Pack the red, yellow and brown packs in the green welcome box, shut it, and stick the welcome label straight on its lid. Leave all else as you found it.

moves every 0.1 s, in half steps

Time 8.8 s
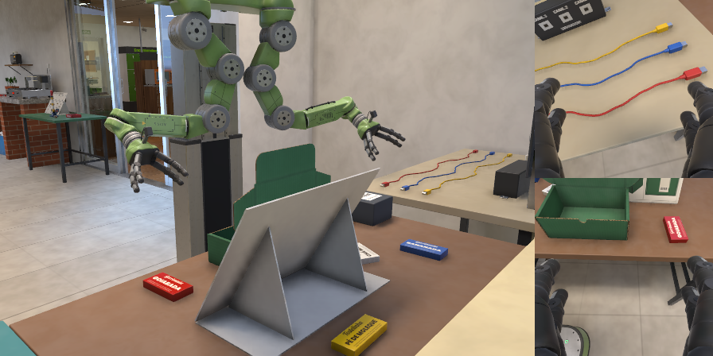C514 R424577563558558443433494426126t518426647i518574647m482574647r482426647e453541639 L618577692556558441419526448126t518574647i518426647m482426647r482574647e511547699

Lt500499500i500501500m500501500r500499500
L500494473497502500500t500494500i500506500m500506500r500494500
L505484432493506503500t500488500i500512500m500512500r500488500
L506476403490510503500t500488500i500512500m500512500r500488500
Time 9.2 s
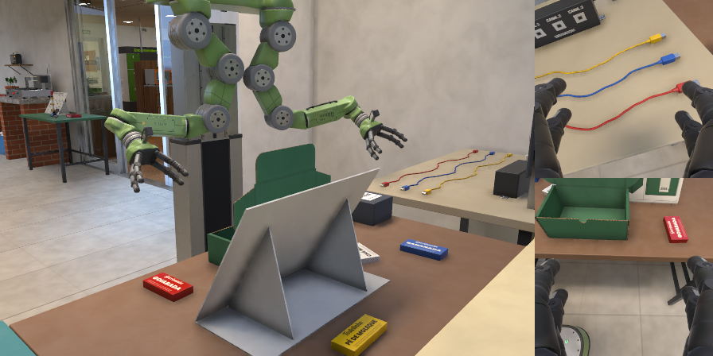C514 R424577564558558443433494426126t518426647i518574647m482574647r482426647e453541639 L618575682554557438417523449115t518565647i518435647m482435647r482565647e511547699

L505476397488510503500t500491500i500511500m500511500r500489500
L506476396486510502500t500494500i500510500m500510500r500490500
L506476399486510502500t500495500i500504500m500504500r500496500
L506474399488510503500t500495500i500504500m500504500r500496500
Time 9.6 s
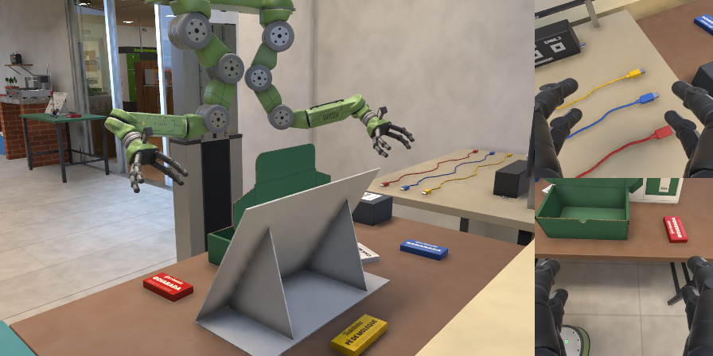C514 R424577563558558443433494426126t518426647i518574647m482574647r482426647e453541639 L619570660548553430413517453096t518556647i518444647m482444647r482556647e512546699

L506474396488510503500t500501500i500507500m500507500r500493500
L506476396488510503500t500487501i500528499m500528499r500472499
L506476396488510503500t500499500i500501500m500501500r500499500
L506474396486510502500t500492500i500507500m500507500r500493500
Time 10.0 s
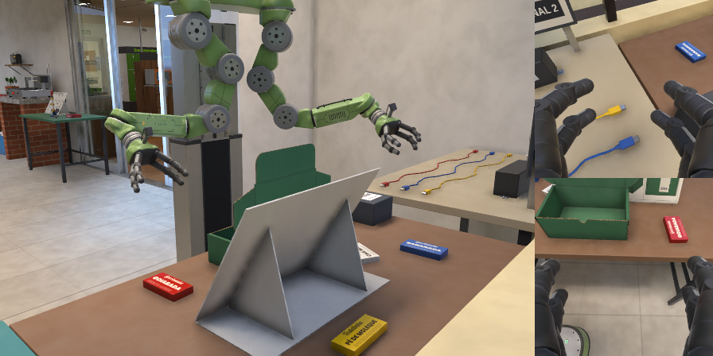C514 R424577563558558443433494426126t518426647i518574647m482574647r482426647e453541639 L621565638541548423410511458076t518550648i518458647m482458647r482542647e518546697

L506476399486510502500t500504499i500486500m500486500r500514500
L506476399488510503500
L506474399489510502500
L506474396489510502500
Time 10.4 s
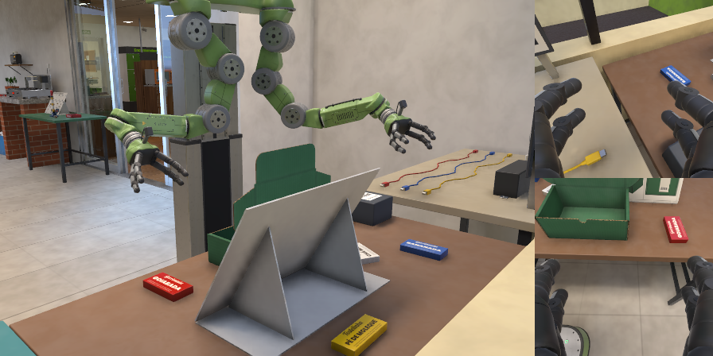C514 R424577563558558443433494426126t518426647i518574647m482574647r482426647e453541639 L622560615535542416407506464089t518553647i518448647m482448647r482552647e526544693

L506476396488508503500
L505474397488508503500
L506476399488510503500
L505480425490508500500
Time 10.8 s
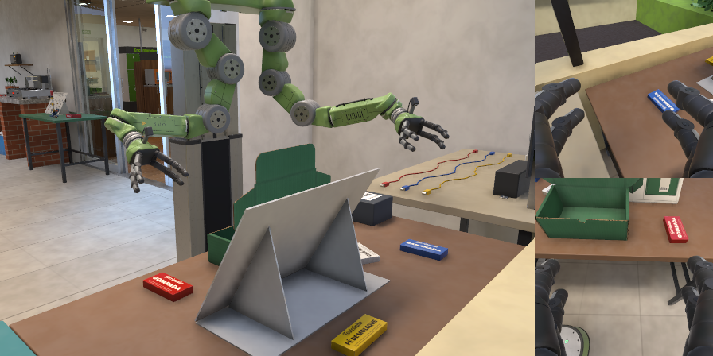C514 R424577563558558443433494426126t518426647i518574647m482574647r482426647e453541639 L623555593528535411404500471090t518553647i518447647m482447647r482553647e536542685

L502490467
hold
L498496503
Lt500498500
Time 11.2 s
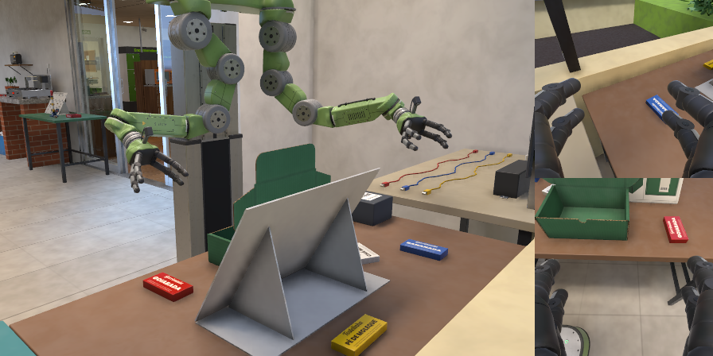C514 R424577563558558443433494426126t518426647i518574647m482574647r482426647e453541639 L623555591527534410404501471090t518553647i518447647m482447647r482553647e538541684

R501488488499496502500t500506500i500494500m500494500r500506500 L507494510500498500500t500497500i500501500m500501500r500499500
R508472469498490503500t500512500i500489500m500489500r500511500 L523492526500496500500t500492500i500507500m500507500r500493500
R519456450498482503500i500489500m500489500r500511500 L536486546502494501500t500499500i500501500m500501500r500499500
R532444435495476504500t500509499i500489499m500489499r500511499 L546482560502492501500t500497500i500506500m500506500r500494500
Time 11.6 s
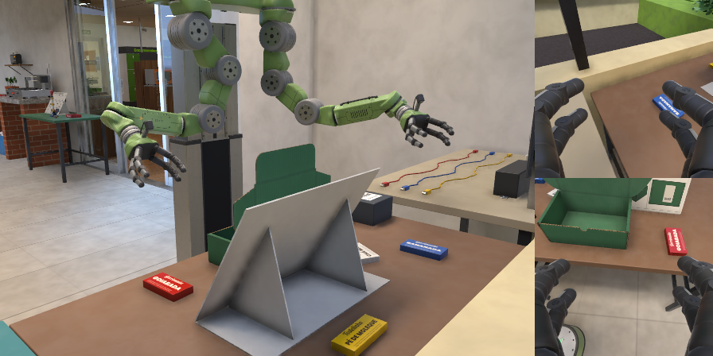C514 R427571555562559448441492420109t518438647i518563647m482563647r482437647e448541638 L629553598530535411405500468081t518548647i518451647m482451647r482549647e540540685

R541440429495472504500t500506500i500489500m500489500r500511500 L549478569503490500500t500503500i500499500m500499500r500501500
R550440430496472502500t500505500i500489500m500489500r500511500 L548480574504488501500
R560442434494474501500t500506500i500489500m500489500r500511500 L545478574503488502500
R566444439496474499500t500507500i500496500m500496500r500504500 L545480574503490502500
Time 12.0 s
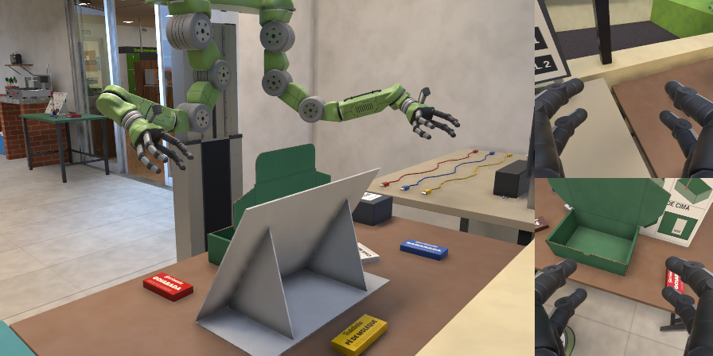C514 R439558541570559460458488410088t518445647i518550647m482550647r482450647e438540630 L640549613537537415408500461084t518550647i518450647m482450647r482550647e543538688

R573446447497476498500t500508500i500496500m500496500r500504500 L544482576503490502500t500501500
R579446451497476498500t500499500i500498500m500498500r500502500 L540482578503488502500
R582450458497476498500t500507501i500481499m500481499r500519499 L536482580504488501500
R586454463497478498500t500499500i500499500m500499500r500501500 L533482581506488502500
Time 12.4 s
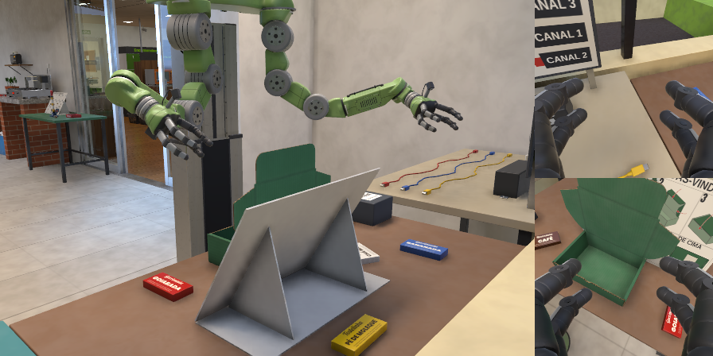C514 R457548531577558472475487404074t518451647i518541647m482541647r482459647e433537618 L649545630543540419412500453084t518551647i518450647m482450647r482550647e547536692

R590456471498478496500t500504500i500498500m500498500r500502500e502490450 L530484581505488504500
R594458476501478496500i500508500m500508500r500492500e507490449 L529484583503488502500
R596462483501478496500e513488451 L526484583503490502500
R599464490501478496500e518486454 L525484585505490504500
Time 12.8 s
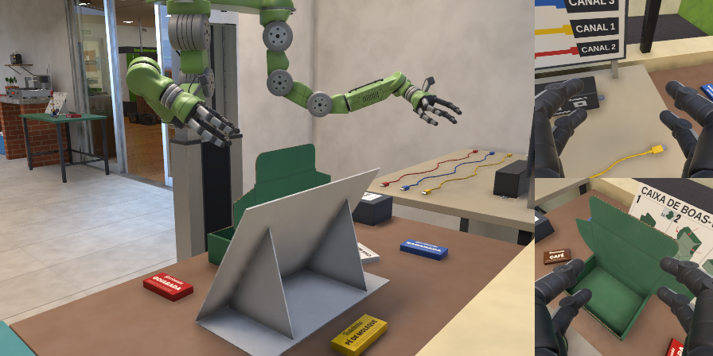C514 R477539526581556486491488401077t518452647i518546647m482546647r482454647e435534607 L655542648548543424416499446085t518551647i518450647m482450647r482550647e550534697

R600468498501480496500 L521486587505488504500
R601472504502480497500 L519486587506488502500
R599476510504480495500 L514486587505488504500
R600480515504480495500 L514484587505488504500
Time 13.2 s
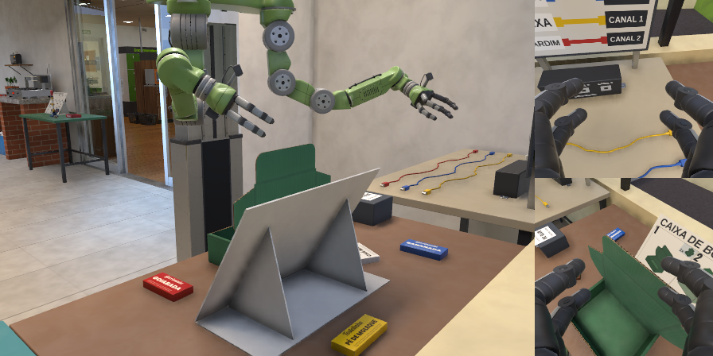C514 R499534527584554500506490401078t518452647i518546647m482546647r482454647e440530599 L659540666553547430421499439085t518551647i518450647m482450647r482550647e552531702

R601484521502480497500 L511486587505488504500
R602486526504480498500 L509486587506488505500
R599490534505480496500 L505486590506488505500
R595494539505480496500 L503486588505486504500e506494526
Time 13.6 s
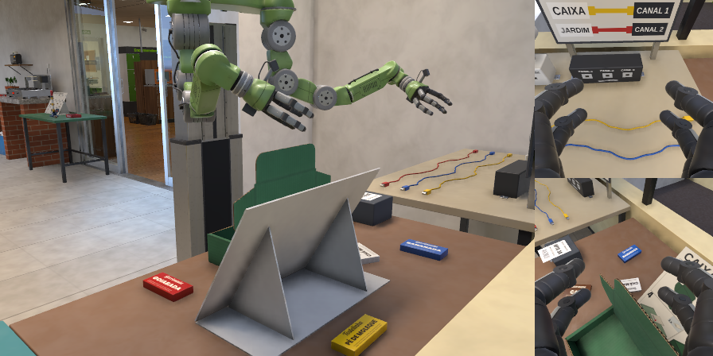C514 R522531534584553514521493402078t518452647i518546647m482546647r482454647e448528594 L662537685558551436426500432085t518551647i518450647m482450647r482550647e554529708

R593498545505482496500 L499486588505486504500e504494525
R591498548506482499500 L496486588506488505500e504490525
R590500553506482499500 L494488580505490504500e504486525
R587504558506482499500 L493492564504490505500e502490518
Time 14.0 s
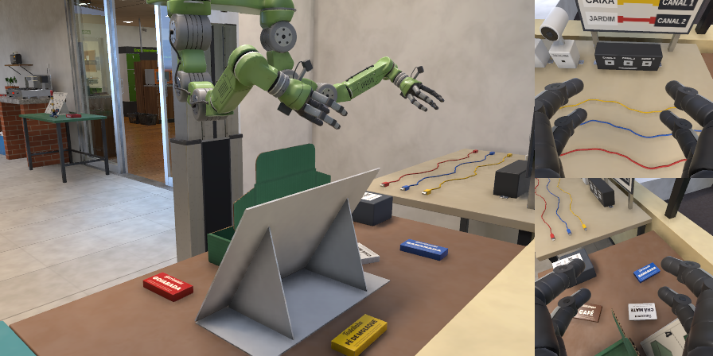C514 R542531544581551528534497406078t518452647i518546647m482546647r482454647e457526591 L662535703562555443432500426085t518551647i518450647m482450647r482550647e554527714

R575508554506484499500 L494492540e502494511
R558512546506486499500 L496496516
R533510529 L496498502
R512504511501498498500
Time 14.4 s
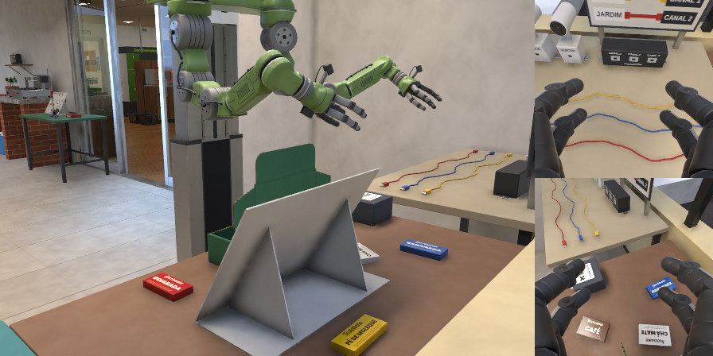C514 R553533553579550536541500409078t518452647i518546647m482546647r482454647e463526592 L662535707562556445434500425085t518551647i518450647m482450647r482550647e555526716

hold
hold
hold
hold
hold
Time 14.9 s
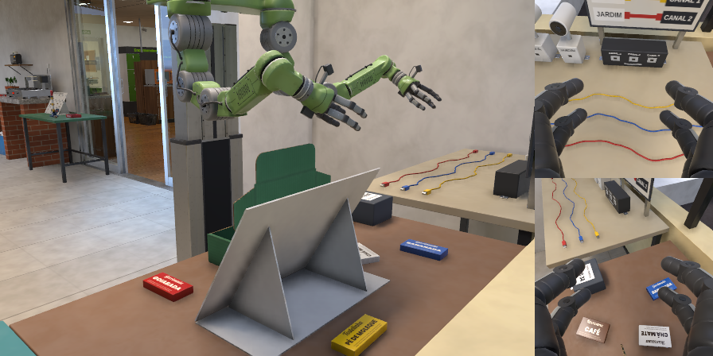C514 R553533553579550536541500409078t518452647i518546647m482546647r482454647e463526592 L661535707562556445434500425085t518551647i518450647m482450647r482550647e555526716

R494498501 L497496500
R493498500
hold
hold
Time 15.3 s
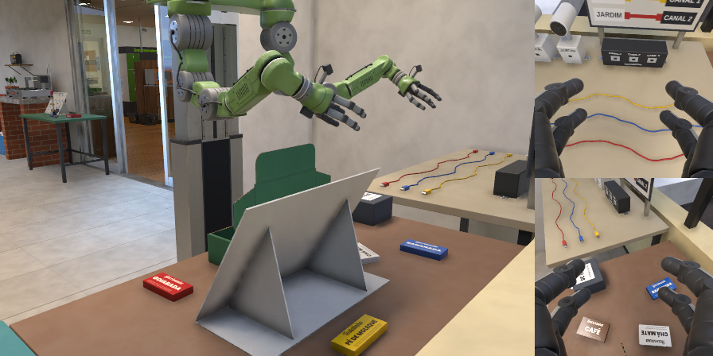C514 R553533553579550536541500409078t518452647i518546647m482546647r482454647e463526592 L661534707562556445434500425085t518551647i518450647m482450647r482550647e555526716

hold
hold
B502496500
B505491501
B508484502
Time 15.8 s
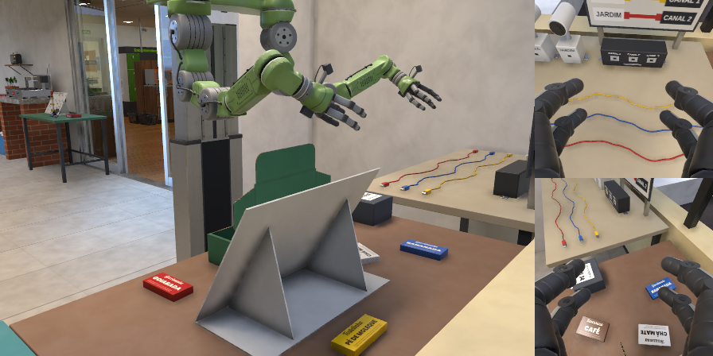C514 R552533552579550536542500409078t518452647i518546647m482546647r482454647e462526590 L661535706562556445434499425085t518551647i518450647m482450647r482550647e554526714

B511478503
B515472503
B518466504
B521461505
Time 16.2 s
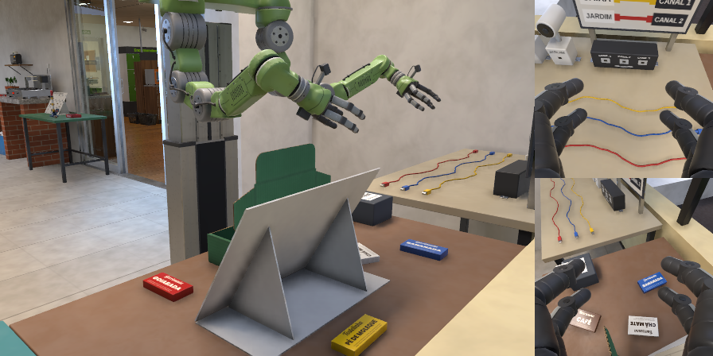C514 R549533540578550537542500409078t518452647i518546647m482546647r482454647e459526578 L656535695562556445434500425085t518551647i518450647m482450647r482550647e549526702

B523456505
B526452505
B528448506
B530444507
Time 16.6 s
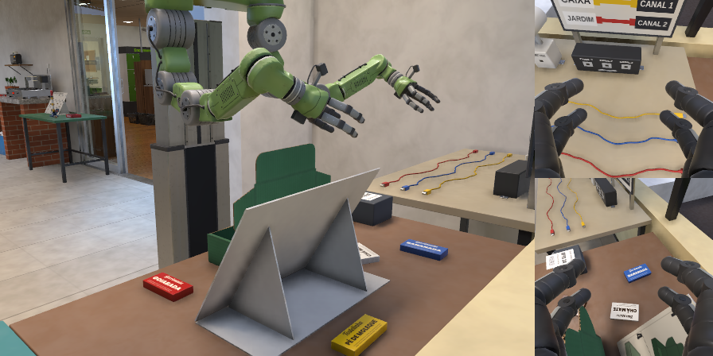C514 R544533520578550538544500410078t518452647i518546647m482546647r482454647e454526556 L649535677563556446436500423085t518551647i518450647m482450647r482550647e542526682

B531441507
B533438507
B534436507
L496498499 B534436508
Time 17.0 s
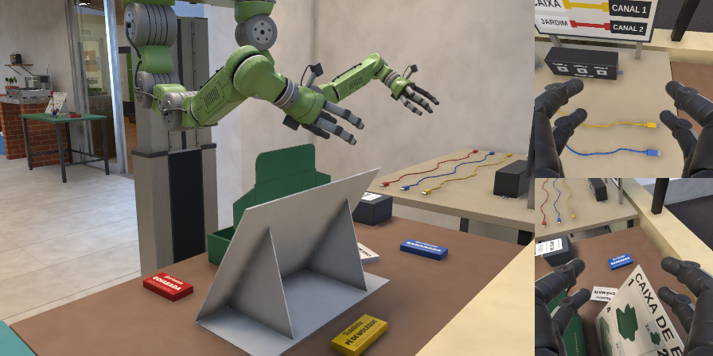C514 R538533493577550540546500411078t518452647i518546647m482546647r482454647e447526528 L640534652564556448437500422085t518551647i518450647m482450647r482550647e533526656

B535435508
B535435508
B535435507
B533437507
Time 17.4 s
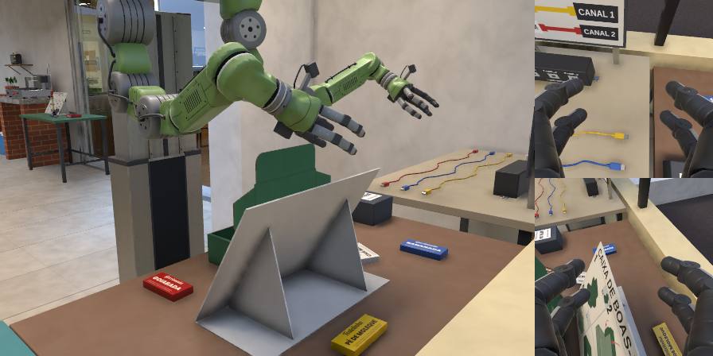C514 R533533465576550541548500412078t518452647i518546647m482546647r482454647e441526498 L630535627566556449439500421085t518551647i518450647m482450647r482550647e523526628

B533438507
B532440507
B530443507
B528447507
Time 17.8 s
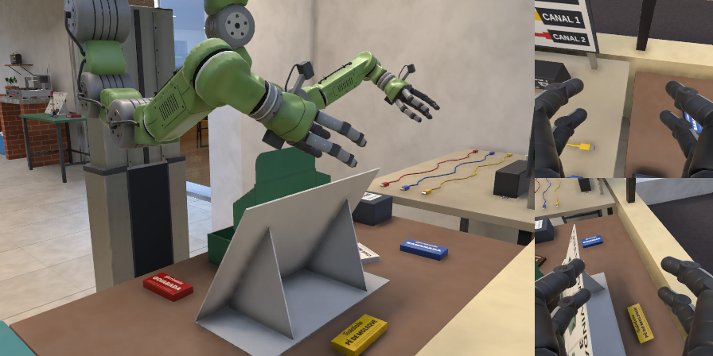C514 R528533439575550543550500413078t518452647i518546647m482546647r482454647e435526470 L622534602567556451441500419085t518551647i518450647m482450647r482550647e515526602

B526451506
R499498504 B524456505
B521461504
B518466504
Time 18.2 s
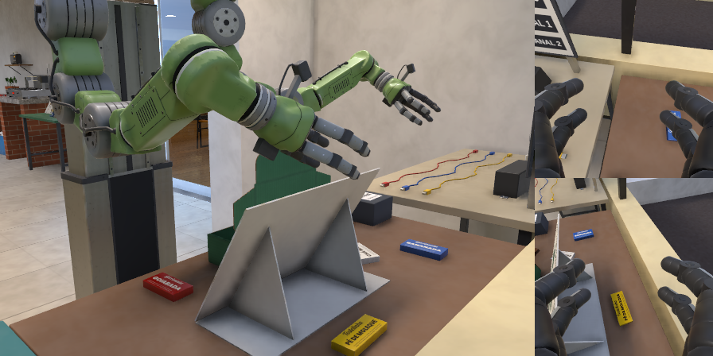C514 R525533419575550544551500414078t518452647i518546647m482546647r482454647e432526449 L616534584568556452442500418085t518551647i518450647m482450647r482550647e509526582

B515471503
B512477503
B509483502
B505489501
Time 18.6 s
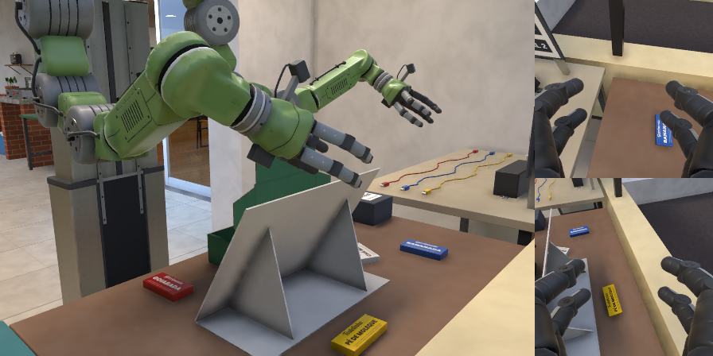C514 R523533409574550545552500414078t518452647i518546647m482546647r482454647e430526438 L613534574568556453443500418085t518551647i518450647m482450647r482550647e506526571

hold
hold
hold
R500502503 L500504503
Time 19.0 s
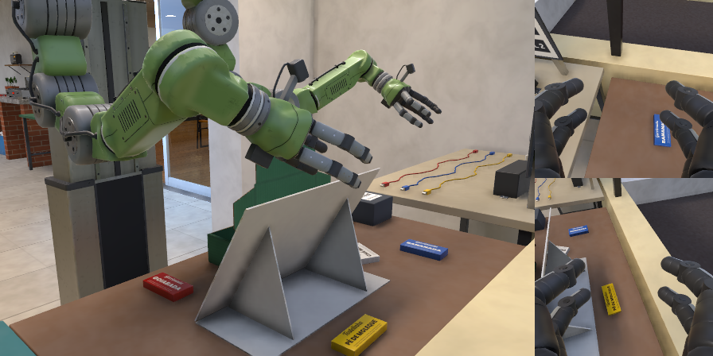C514 R523533408574550545552500414078t518452647i518546647m482546647r482454647e429526437 L613535574568556452443500418085t518551647i518450647m482450647r482550647e506526570

R499512499e503510497 L499510499e501512499
R496524496e501526499 L497522494e501526499
R496538496e501538499 L496534496e501538499
R496546499e500542500 L496544499e500544500
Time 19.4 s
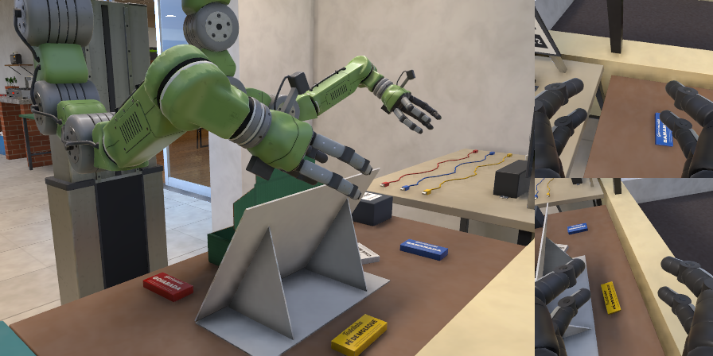C514 R523538408574550545552500414078t518452647i518546647m482546647r482454647e430531437 L613540574568556453443500418085t518551647i518450647m482450647r482550647e506531570

R497552503e500546500 L496550502e499546499
R497546503e500546500 L497548503e499544499
R497540500e501542499 L497540500e501542499
R497538497e501540499 L497536500e503542500
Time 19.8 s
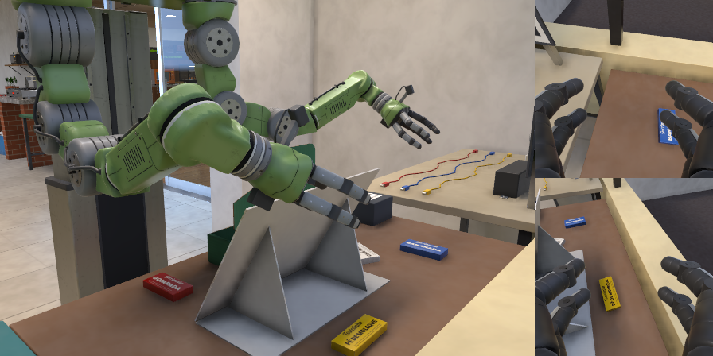C514 R523549408574550545552500414078t518452647i518546647m482546647r482454647e429540437 L613550574568556452443500418085t518551647i518450647m482450647r482550647e506540570

R497542497e501542499 L497538497e501544499
R497544500e501544499 L496542499e501544499
R497542500e501544499 L497542500e500544500
R497542500e501544499 L497542500e500544500
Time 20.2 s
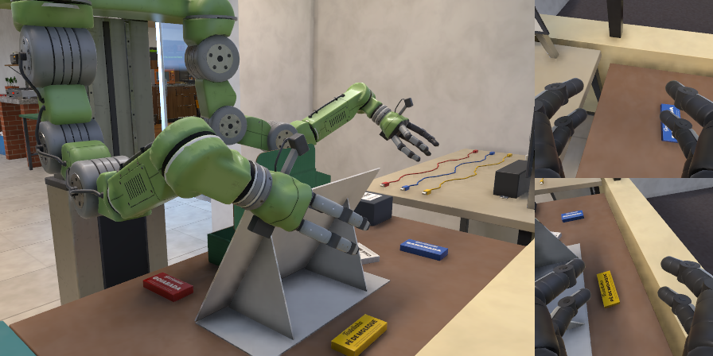C514 R523558408574550545552500414078t518452647i518546647m482546647r482454647e429550437 L613559574568556452443500418085t518551647i518450647m482450647r482550647e506550570

R497542500e501542499 L497542500e501544499
R497540500e501540499 L497538500e501542499
R497538500e501540499 L497538500e503540500
R496536499e501540499 L497536500e501540499
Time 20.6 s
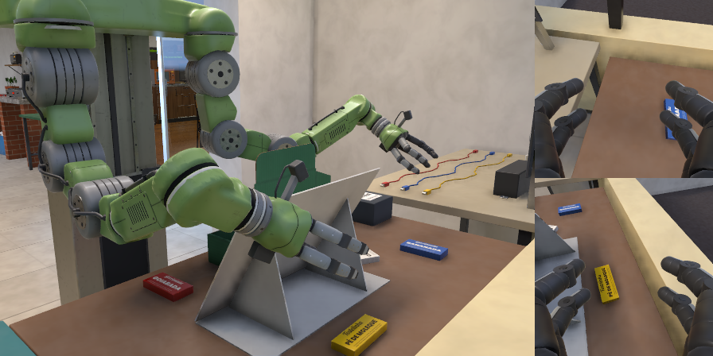C514 R523567408574550545552500414078t518452647i518546647m482546647r482454647e429559437 L613568574568556452443500418085t518551647i518450647m482450647r482550647e506559570

R496530499e503538497 L497530500e503538500
R497518500e503526497 L497516500e503526500
hold
hold
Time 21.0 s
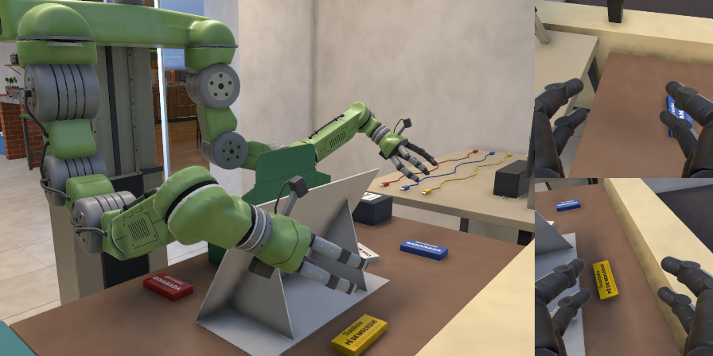C514 R523572408574550545552500414078t518452647i518546647m482546647r482454647e430564437 L613573574568556452443500418085t518551647i518450647m482450647r482550647e506564570

hold
hold
hold
R508528518500494500500t500501500i500498500m500498500r500502500
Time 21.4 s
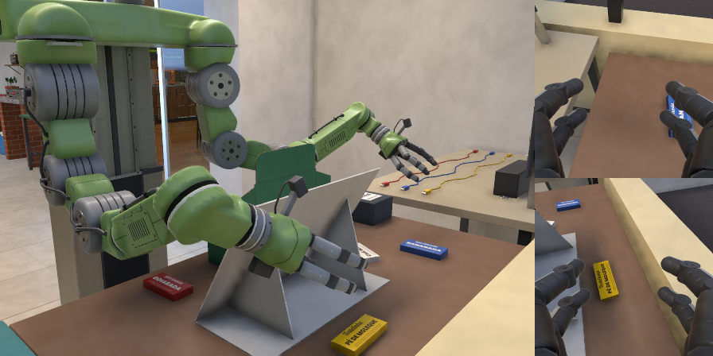C514 R523572408574550545552500415078t518452647i518546647m482546647r482454647e430564437 L613573574568556452443500418085t518551647i518450647m482450647r482550647e506564570

R517558537501486499500t500506500i500492500m500492500r500508500
R523572546501484499500t500502500i500499500m500499500r500501500
R523570546501484499500t500505500i500493500m500493500r500507500
R523568546501484499500t500499500i500503500m500503500r500497500
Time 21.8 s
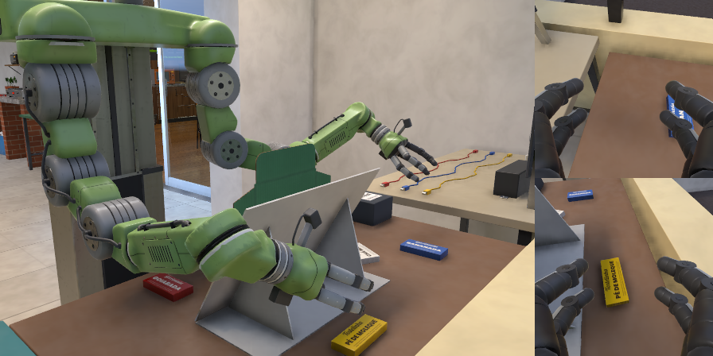C514 R529587419568549554562501422068t518457647i518541647m482541647r482459647e432568439 L613573574568556452443500418085t518551647i518450647m482450647r482550647e506564570

R523568546500484497500
R522568547499484499500
R519564542500484500500
R511540526
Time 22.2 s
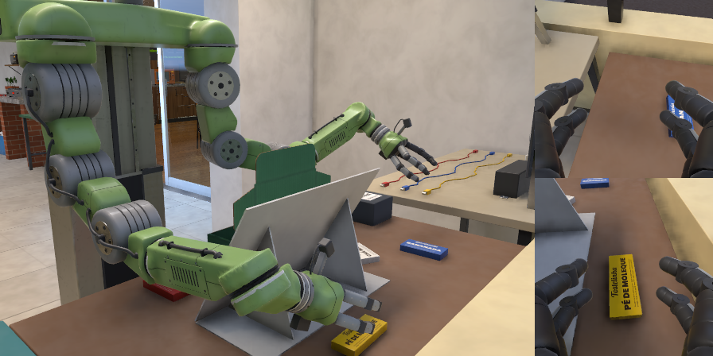C514 R534601428561548562571500430073t518455647i518545647m482545647r482455647e436570440 L613573574568556452443500418085t518551647i518450647m482450647r482550647e506564570

hold
hold
L496496499
hold
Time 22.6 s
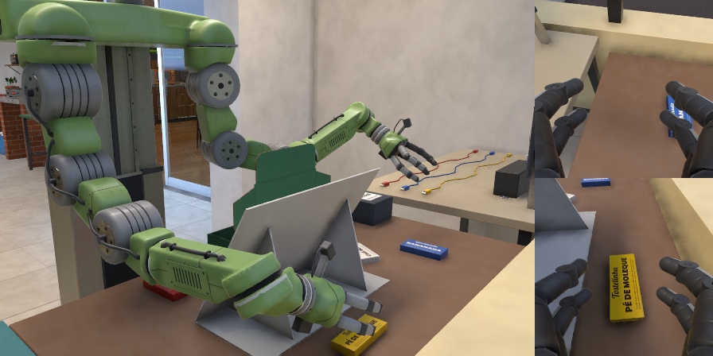C514 R534601428562549562571500429073t518455647i518545647m482545647r482455647e437570440 L613573574568556452443500418085t518551647i518450647m482450647r482550647e506564570

hold
hold
R499498499
hold
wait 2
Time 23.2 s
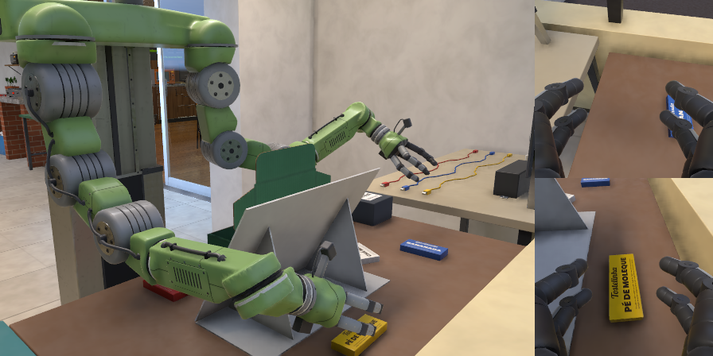C514 R534601428562549562571500429073t518455647i518545647m482545647r482455647e437570440 L613573574568556452443500418085t518551647i518450647m482450647r482550647e506564570

R510520512 L497498500
R524540527t500502500i500497500m500497500r500503500
R527548533t500504500i500494500m500494500r500506500
R523544529t500516498i500477497m500477497r500523497
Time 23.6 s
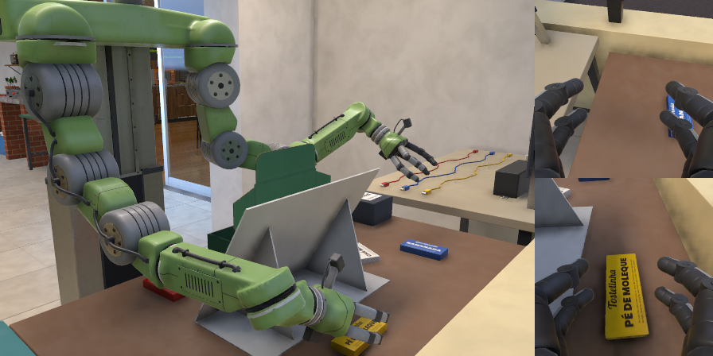C514 R539609433561549562571500430067t518458647i518541647m482541647r482459647e439571441 L613573574568556452443500418085t518551647i518450647m482450647r482550647e506564570

R518538522t500503500i500497500m500497500r500503500
R512530516
R506516508m500510501r500490501
R500506503m500505500r500495500
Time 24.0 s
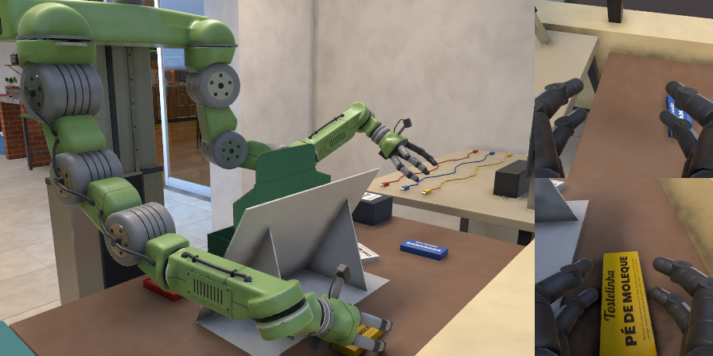C514 R542615436562548562571500430062t518460647i518539647m482538646r482462646e441572442 L613573574568556452443500418085t518551647i518450647m482450647r482550647e506564570

Ri500502500
Rt500503500i500497500m500497500r500503500
Rt500509499i500491500m500491500r500508500
Rt500512499i500488500m500488500r500512500
Rt500505499i500493499m500492499r500508499
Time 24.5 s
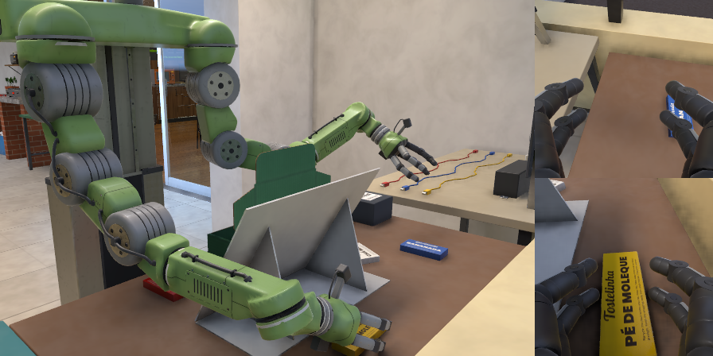C514 R542615436562548562571500429049t518468646i518533647m482533646r482466646e441572442 L613573574568556452443500418085t518551647i518450647m482450647r482550647e506564570

Rt500516496i500477493m500476493r500525493
Rt500527490i500461483m500460483r500541483
Rt500531487i500458479m500454478r500546478
Rt500516494i500478490m500460483r500540483
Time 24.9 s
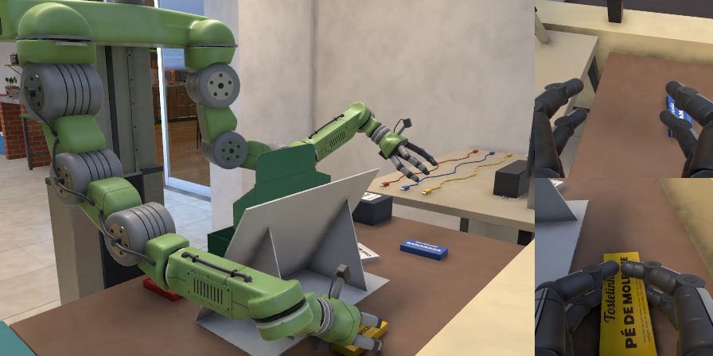C514 R542615436562548562571500429000t518491639i518501636m482528645r482471645e441572442 L613573574568556452443500418085t518551647i518450647m482450647r482550647e506564570

Rt500482508i500526511m500499502r500502502
Rt500481507i500527511m500499502r500503502
hold
Rt500494501i500511502m500496500r500505500
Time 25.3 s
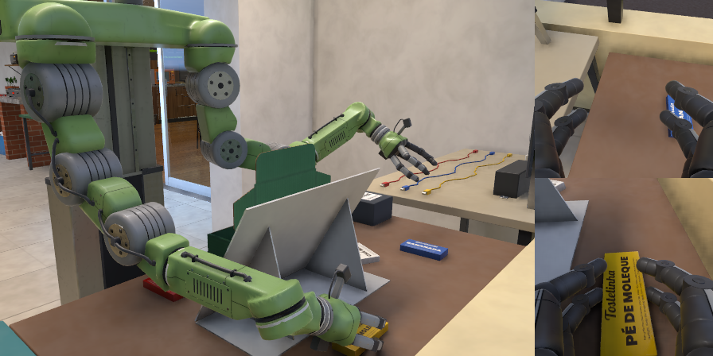C514 R542614436562548562571500429034t518474646i518524646m482531647r482470647e441572442 L613573574568556452443500418085t518551647i518450647m482450647r482550647e506564570

Rm500495500
Ri500501500m500494499r500506499
hold
Rm500493499r500507499
Rr500508499
Rm500492498
Rm500491498r500509498
R496498499
R484474488m500490498r500510498
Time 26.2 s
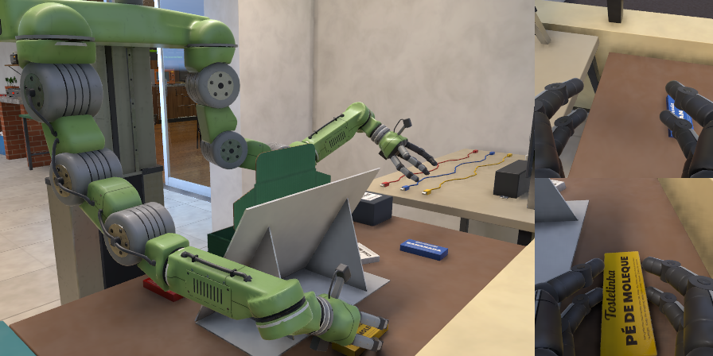C514 R541614436561549562571500429038t518473646i518527646m482530647r482470647e441571442 L613573574568556452443500418085t518551647i518450647m482450647r482550647e506564570

R472444474500502500500
R466422463501506499500m500489497r500511497
R461418456501510499500
R457416452500516500500m500488497r500512497
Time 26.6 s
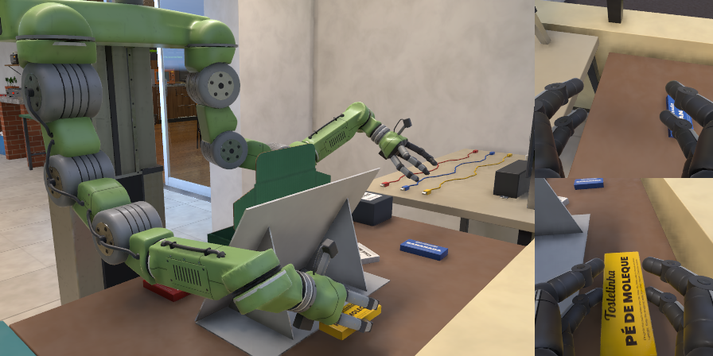C514 R534599428565549558566500425038t518473646i518527646m482530647r482470647e436571442 L613573574568556452443500418085t518551647i518450647m482450647r482550647e506564570

R457416450500520500500
R458414448500522500500m500487497r500513497
R458416448501524499500
R458418451501526499500
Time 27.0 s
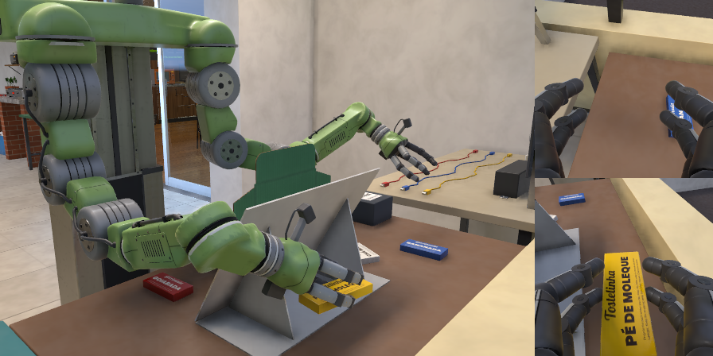C514 R526582417575548546552500415038t518473646i518527646m482530647r482470647e429570443 L613573574568556452443500418085t518551647i518450647m482450647r482550647e506564570

R460416452501526499500m500486497r500514496
R461414456501528499500
R463414458501530499500m500485497r500515496e482490499
R464414459500532497500e486492501
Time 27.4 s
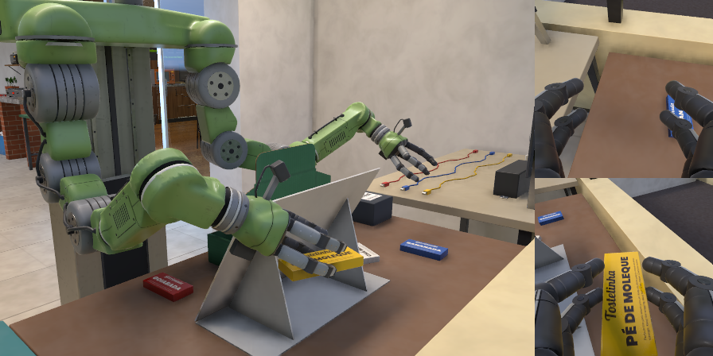C514 R518564407583548529533500405038t518473646i518527646m482530647r482471647e423567443 L613573574568556452443500418085t518551647i518450647m482450647r482550647e506564570

R466414460500534497500m500484496r500515496
R466414463500534497500r500516496
R466414466500536497500m500483496
R466414466500536497500r500517496
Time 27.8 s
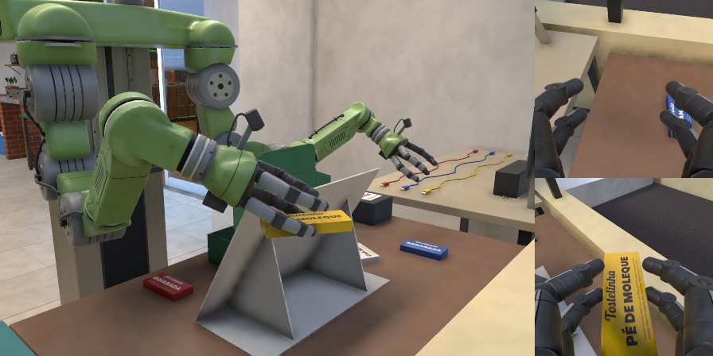C514 R512546398589546506507500400038t518473646i518527646m482530647r482471647e421564444 L613573574568556452443500418085t518551647i518450647m482450647r482550647e506564570

R469420469501534499500m500482495
R481448480501522499500
Rm500481495r500518495
R497498497
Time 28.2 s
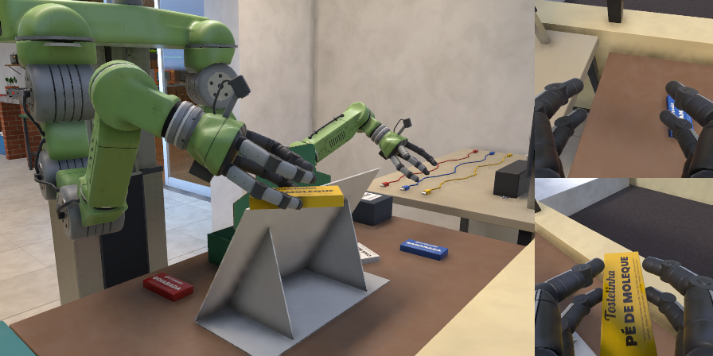C514 R509537394589546495494501400038t518473646i518527646m482529647r482471647e420561444 L613573574568556452443500418085t518551647i518450647m482450647r482550647e506564570

Rm500481495r500519495
hold
Rm500480494
Rr500520494
Rm500479494 B498501500
Rr500521494 B497502500
